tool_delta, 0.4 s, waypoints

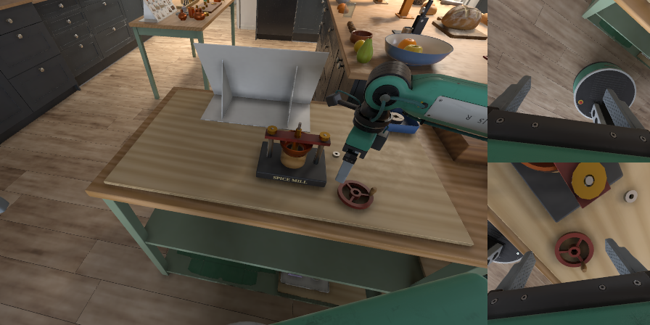R 266 408 389, 0 100 0, 58 0 81, 106. L -489 335 206, 0 100 0, 98 0 21, 110. Base. Camera 526, 0 72 69, 100 0 0

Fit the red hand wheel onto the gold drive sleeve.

R451506551500500451500 L500500500500500500500 B500500500
